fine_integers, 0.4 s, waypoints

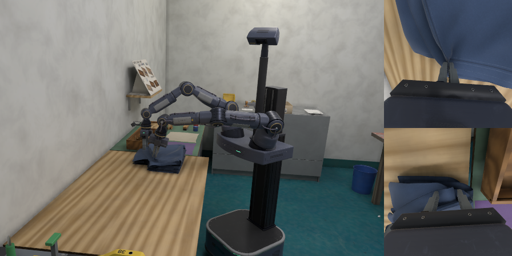R 620 -366 65, 6 6 -100, -61 -78 -9, 46. L 650 -155 83, 19 -15 -97, -76 60 -24, 4. Base. Camera 1374 1363 716, -52 -81 -26, -84 53 4
61970,-36628,6477,-28935,9982,-551,4574,65049,-15504,8301,-13196,27129,-3319,381,0,0,0

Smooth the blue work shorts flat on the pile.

61968,-36619,5845,-28920,9969,-537,4587,65041,-15451,8190,-13184,27097,-3370,558,-8,3,-1
